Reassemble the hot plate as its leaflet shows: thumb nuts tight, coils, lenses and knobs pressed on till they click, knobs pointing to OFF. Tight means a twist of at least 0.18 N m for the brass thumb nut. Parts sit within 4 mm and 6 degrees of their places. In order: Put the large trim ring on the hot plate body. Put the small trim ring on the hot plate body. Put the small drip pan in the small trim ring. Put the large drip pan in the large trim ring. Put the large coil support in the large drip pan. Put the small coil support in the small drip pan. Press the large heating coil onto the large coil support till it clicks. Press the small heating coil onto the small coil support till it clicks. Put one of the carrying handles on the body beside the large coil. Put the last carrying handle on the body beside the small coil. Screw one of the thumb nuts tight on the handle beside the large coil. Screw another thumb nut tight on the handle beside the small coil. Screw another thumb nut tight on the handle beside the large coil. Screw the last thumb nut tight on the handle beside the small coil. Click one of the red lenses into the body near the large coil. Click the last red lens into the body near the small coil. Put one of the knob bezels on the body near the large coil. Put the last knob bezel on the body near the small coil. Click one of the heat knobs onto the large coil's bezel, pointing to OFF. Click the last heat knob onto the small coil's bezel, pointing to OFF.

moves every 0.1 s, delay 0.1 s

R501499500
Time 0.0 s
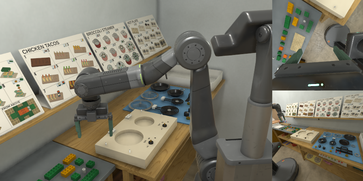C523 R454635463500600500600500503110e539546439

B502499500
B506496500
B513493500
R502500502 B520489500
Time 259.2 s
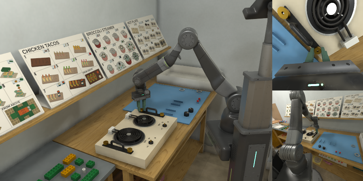C523 R501687614500600500407500462024e565568584

R501500501500556501500
R502500501500556501500
R502499501500556500500
R502499501500556500500
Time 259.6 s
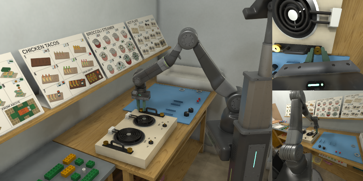C523 R501687614500600500410500543024e565568584

R502499501500556500500
R502499500500556500500
R502499500500556500500
R502499500500556500500
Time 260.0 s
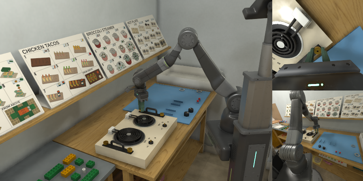C523 R501687614500600500481500598024e565568584

R502499500500556500500
R502499500500555500500
R502499500500555500500
R502499500500556500500
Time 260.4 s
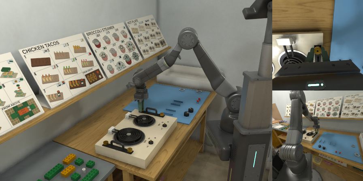C523 R501687614500600500551500586024e565568584

R502499500500556500500
R502499500500556500500
R502499500500556500500
R502499500500556500500
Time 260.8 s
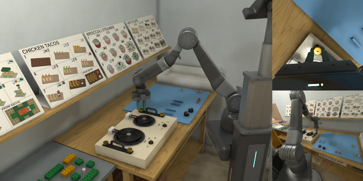C523 R501687614500600500598500520024e565568584

R502499500500556500500
R502499500500556500500
R501499500500556500500
R501499500500556500500
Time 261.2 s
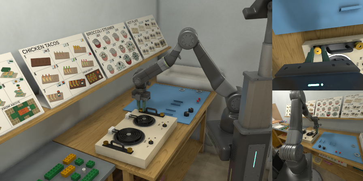C523 R501687614500600500574500433024e565568584

R501499500500555500500
R501499500500552500510
R501499500500538500509
R501499500500522500500
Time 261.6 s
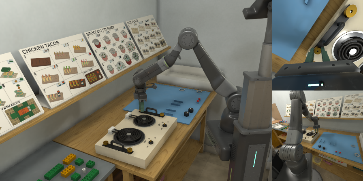C523 R501688614500600500516500401024e565568584

R501499500500509500500
R501499500
R501499500500500500500
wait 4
R501500500500477500500
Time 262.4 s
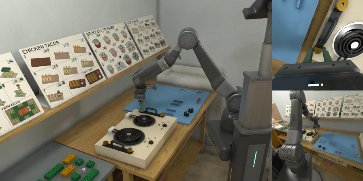C523 R501687614500600500503500400033e565568584

R501500500500454500500
R501499500500446500500
R501499500500445500500
R501499500500444500500
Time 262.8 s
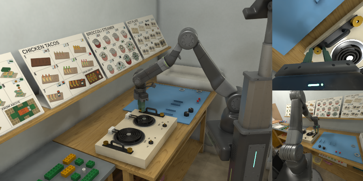C523 R501687614500600500553500415033e565568584

R501500500500444500500
R501499500500444500500
R501499500500444500500
R501499500500444500500
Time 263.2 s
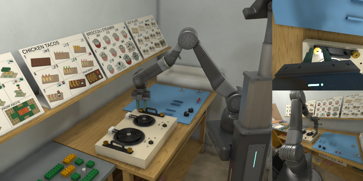C523 R501687614500600500600500493033e565568584

R501500500500444500500
R501500500500444500500
R501499500500445500500
R501499500500445500500
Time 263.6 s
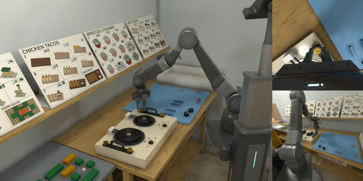C523 R501687614500600500572500569033e565568584

R501499500500444500500
R501500500500444499500
R501500499500444499500
R500499499500444500500
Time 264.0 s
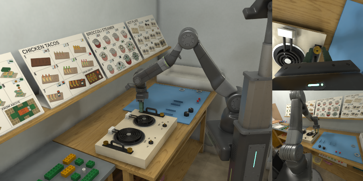C523 R501687614500600500498500600033e564568584

R501499500500444501500
R501499500500445500500
R501499500500445500500
R500500500500444500500
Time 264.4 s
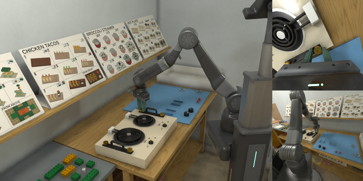C523 R501687614500600500432500573033e565568584

R501500500500444500500
R501499500500444500500
R501499500500444500500
R501499500500445500500
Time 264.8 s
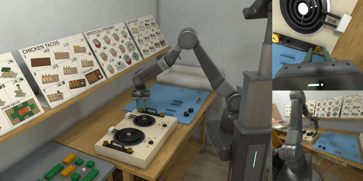C523 R501687614500600500400500499033e564568584

R501499500500448500467
R501499500500462501500
R501500500500478501500
R501500500500491500500
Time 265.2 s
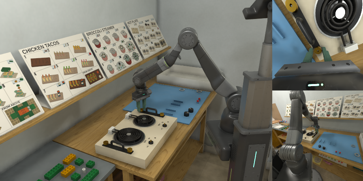C523 R501687614500600500428500431027e565568584

hold
hold
R502500500500512500500
R502500500500525500500
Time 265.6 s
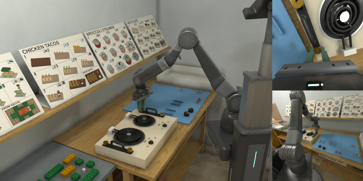C523 R501687614500600500430500429024e565568584

R502500500500540500500
R502500500500551500500
R502499500500555500500
R501499500500556500500
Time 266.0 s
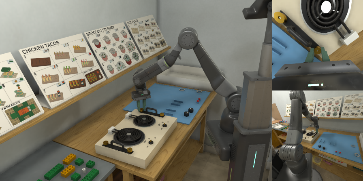C523 R501687614500600500401500483024e565568584

R501499500500557500500
R501499500500557500500
R502499500500556500500
R502499500500556500500
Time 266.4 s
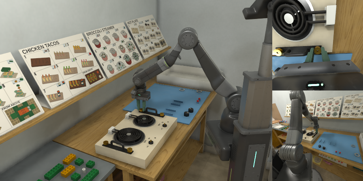C523 R501687614500600500421500562024e565568584

R502499500500556500500
R502499500500556500500
R502499500500556500500
R502499500500555500500
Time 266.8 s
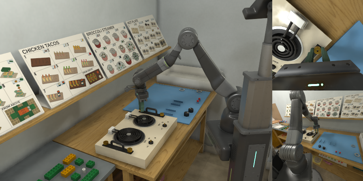C523 R501687614500600500493500600024e565568584

R502499500500555500500
R502499500500556500500
R501499500500556500500
R502499500500556500500
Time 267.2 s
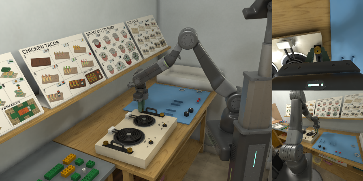C523 R501687614500600500561500580024e565568584

R502499500500557500500
R502499500500555500500
R501499501500546500500
R501499501500535500500
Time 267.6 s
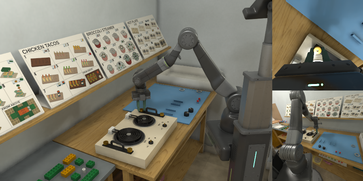C523 R501687614500600500599500511026e565568584

R502499500500520500500
hold
hold
R502499500500514500500
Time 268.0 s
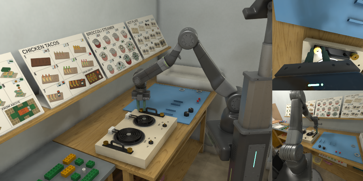C523 R501687614500600500598500479025e565568584

R502499500500526500500
R501499500500520500500
hold
hold
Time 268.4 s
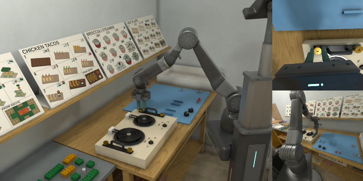C523 R501687614500600500590500456024e565568584

R501499500500502500500
hold
hold
R501499500500501500514
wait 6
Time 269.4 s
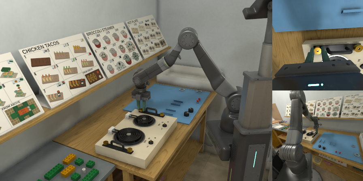C523 R501687614500600500589500455024e565568584

hold
hold
hold
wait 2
R501490500
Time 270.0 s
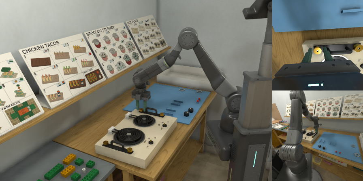C523 R501687614500600500589500455038e565568584

R501480500
R501471499
R502465500
R508462503
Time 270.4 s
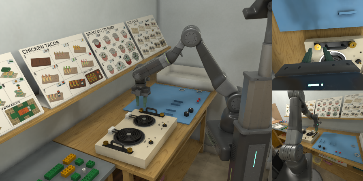C523 R501678614500600500589500455038e568565583

R516462507
R529471513500497500500
R542482519500493500497
R551494524500488500500
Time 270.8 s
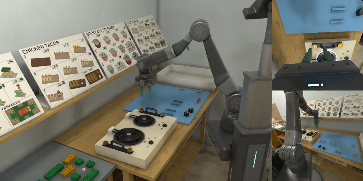C523 R510664619500600500591500457038e579558583

R556502526500485499500
R559509527500485499500
R559513527501486500500
R558515527501487500500
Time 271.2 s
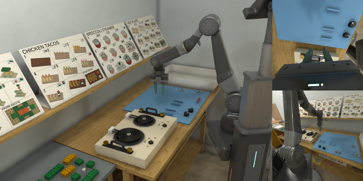C523 R534666630500600499597500477035e592552586

R557515526501488499497
R557515526500488499500
R558516526500488499500
R558516527501488500500
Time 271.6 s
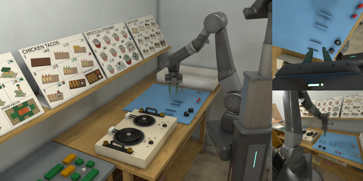C523 R561674644500600499600500498032e602550592

R557515527501488500500
R555514525501488499500
R551514523500489499497
R544512520500490499500
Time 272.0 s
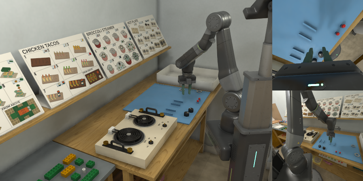C523 R584680655499600500599501516032e607551600

R539511518501491499496
R534511516501492500500
R529511514500493500500
R522512510500495499500
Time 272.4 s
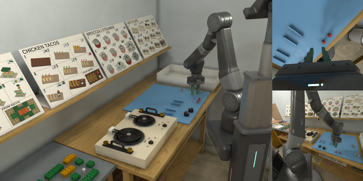C523 R597685661499600500596501526028e610552606

R515511507
R508511503
R503510501
R501506500
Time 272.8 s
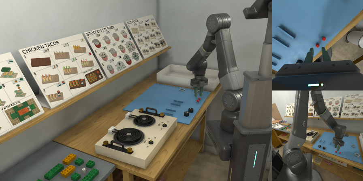C523 R602690664500600500596500530028e610555613

hold
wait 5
R500500498
hold
hold
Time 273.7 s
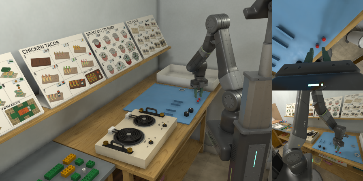C523 R602691664500600500596500529028e610555613

hold
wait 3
R500505499
R500511499
R500513499
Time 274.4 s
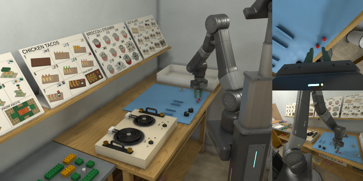C523 R602692664500600500596500529028e609556614

R500513499501500501500
R501511499
R501508500500500500500
hold
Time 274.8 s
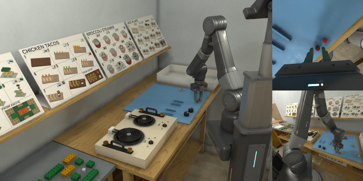C523 R602698664500600500596500529028e607559619

hold
R500499499
R500500499500500500472
hold
hold
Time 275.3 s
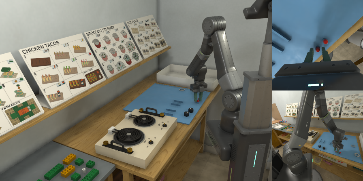C523 R602698664500600500596500529028e607559619

R501499499
hold
hold
hold
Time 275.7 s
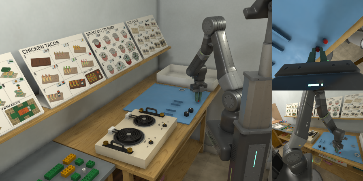C523 R602698664500600500596500529014e607559619

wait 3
R500490499
R499480497
R490478485500497500500
R480482471500494500500
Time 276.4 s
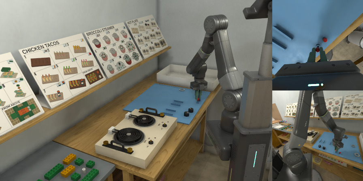C523 R601692662500600500595500531014e608555613

R471487458500492500500
R465490449500491501500
R463492446500491501500
R462492446500490500500
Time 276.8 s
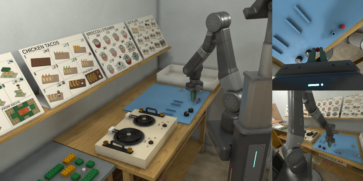C523 R587688641500600501591499543014e606550597

R462492446499490500500
R462492445499490501500
R463493445499490501500
R463492446499490501500
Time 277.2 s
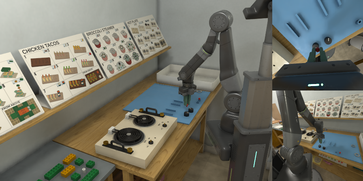C523 R571684618500600502583499556014e606547582

R462492446498490501500
R462492446498490501500
R462493446499490500500
R462492446499490500500
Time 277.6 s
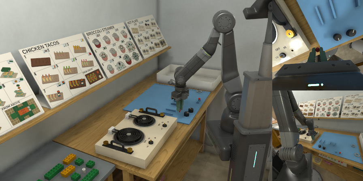C523 R557681597500600501575499566014e605547575

R462492446499490500500
R462492447499491500500
R462492447499490501500
R462492447499490501500
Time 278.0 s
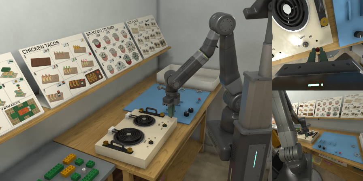C523 R539678571500600501563499577014e599549564

R464493450499491500500
R466494454499491500500
R470497459499491500500
R475501464499492500500
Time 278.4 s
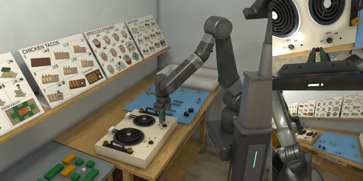C523 R527675553500600501554499584014e593551558

R480505472499494501500
R485507479499496501500
R490510486
R493513491
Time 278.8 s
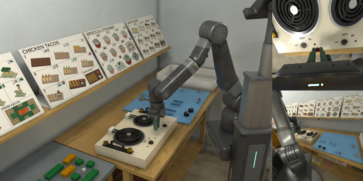C523 R518679540500600500547500588014e585556550

R497513496500500500500
R499511499
R501506501
hold
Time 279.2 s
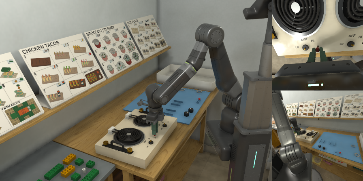C523 R517683539500600500547500588014e582558548

hold
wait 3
R501499502
hold
hold
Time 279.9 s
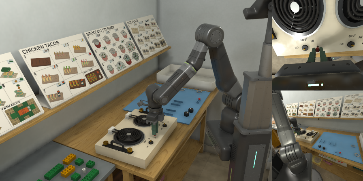C523 R517683539500600500547500588014e582558548

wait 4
R501503501
R501507501
R501508501
R501507501
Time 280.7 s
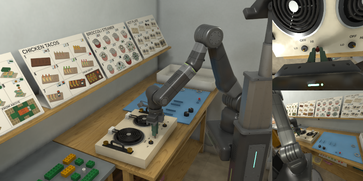C523 R517685539500600500547500588014e581559548

R501506501
R501505501
hold
hold
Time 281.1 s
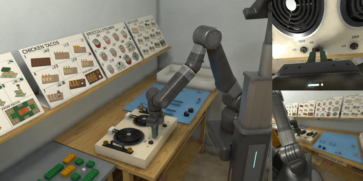C523 R517688539500600500547500588014e579560547

hold
R501501501
R501503501
R501505501
R501505501
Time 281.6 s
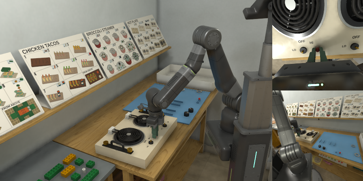C523 R517689539500600500547500588014e578560547

R501507501
R501509501
hold
hold
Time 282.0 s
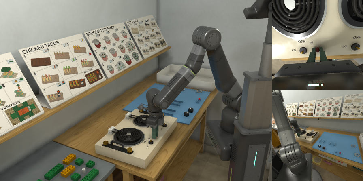C523 R517689539500600500547500588014e578561547

R501505501
R501502501
R501499501
R501497501
R501496501
